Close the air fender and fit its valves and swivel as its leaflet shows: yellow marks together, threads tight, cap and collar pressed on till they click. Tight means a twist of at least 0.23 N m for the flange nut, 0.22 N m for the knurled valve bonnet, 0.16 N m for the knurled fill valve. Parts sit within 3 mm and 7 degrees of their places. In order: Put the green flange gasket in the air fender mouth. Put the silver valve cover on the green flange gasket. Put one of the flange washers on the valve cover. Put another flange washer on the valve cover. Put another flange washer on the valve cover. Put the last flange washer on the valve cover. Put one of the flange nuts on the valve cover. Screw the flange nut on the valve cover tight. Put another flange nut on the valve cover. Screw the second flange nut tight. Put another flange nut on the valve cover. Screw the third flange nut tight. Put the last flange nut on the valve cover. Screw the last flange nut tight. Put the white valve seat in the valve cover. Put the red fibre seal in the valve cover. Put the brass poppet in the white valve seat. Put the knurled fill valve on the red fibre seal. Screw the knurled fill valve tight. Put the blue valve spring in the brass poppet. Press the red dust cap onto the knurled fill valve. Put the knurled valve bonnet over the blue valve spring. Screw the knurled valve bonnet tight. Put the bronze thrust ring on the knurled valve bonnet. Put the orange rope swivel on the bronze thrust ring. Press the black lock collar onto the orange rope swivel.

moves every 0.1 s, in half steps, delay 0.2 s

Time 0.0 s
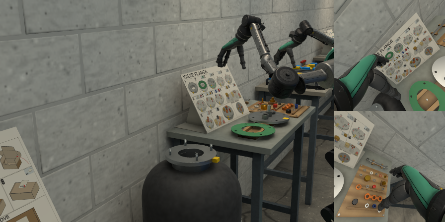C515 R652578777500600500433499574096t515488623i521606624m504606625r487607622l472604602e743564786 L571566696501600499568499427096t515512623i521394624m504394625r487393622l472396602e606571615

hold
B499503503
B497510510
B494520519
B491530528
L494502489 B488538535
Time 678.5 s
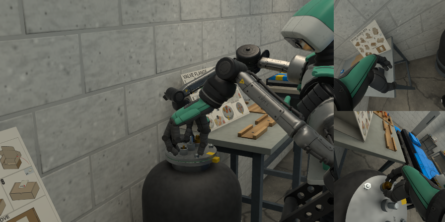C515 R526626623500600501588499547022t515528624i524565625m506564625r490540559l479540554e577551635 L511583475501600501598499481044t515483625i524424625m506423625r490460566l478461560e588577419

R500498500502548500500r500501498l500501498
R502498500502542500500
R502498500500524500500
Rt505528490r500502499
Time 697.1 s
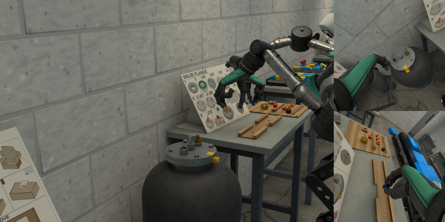C515 R595609706500600501591500542009t515534625i524558626m506557625r490541559l479541554e650539713 L552583581502600500591499458044t515483625i524424625m506423625r490460566l478461560e613578509

B504566526
B504566526
B504565525
B504563524
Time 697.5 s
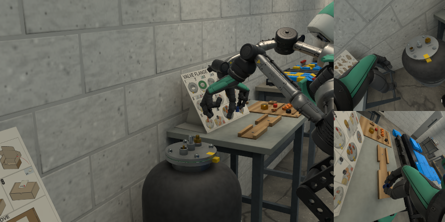C515 R572609678500600501587500549009t516534625i524558626m506557625r490541559l479541554e625539689 L538583550502600500594499465044t515483625i524424625m506423625r490460566l478461560e604578482

R502500500 B503561524
B503559523
B503556522
B504553521
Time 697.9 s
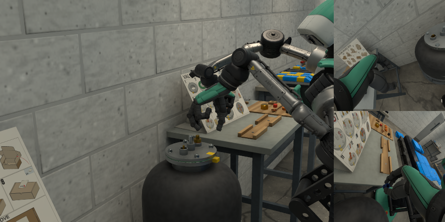C515 R552609649500600501584500555009t516534625i524558626m506557625r490541559l479541554e604539664 L527583519502600501596499472044t515483625i524424625m506423625r490460566l478461560e598578456

B503550520
B503547518
B503542516
B503538515
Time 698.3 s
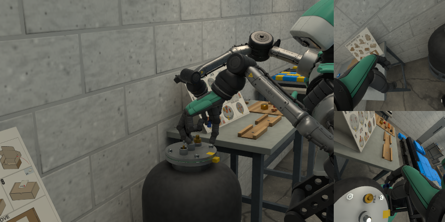C515 R536609623500600501580500560009t516534625i524558626m506557625r490541559l479541554e588539641 L520583492501600501597499478044t515483625i524424625m506423625r490460566l478461560e594578434

B502534513
B502530511
B502524510
B502519508
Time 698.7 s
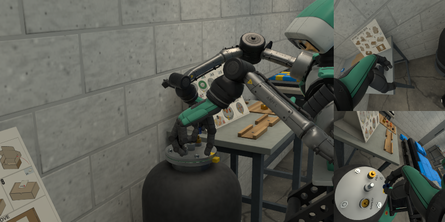C515 R526609604500600501577500563009t516534625i524558626m506557625r490541559l479541554e577539624 L515583472501600501598499482044t515483625i524424625m506423625r490460566l478461560e592578417

B501514506
B501510503
hold
hold
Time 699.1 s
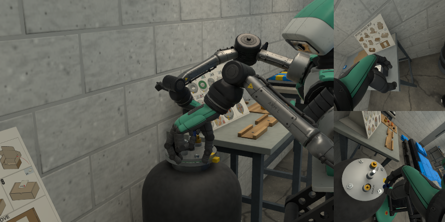C515 R521609594500600501576500565009t516534625i524558626m506557625r490541559l479541554e571539615 L513583462501600501599499484044t515483625i524424625m506423625r490460566l478461560e591578409

Rt500508498m500497499
hold
hold
hold
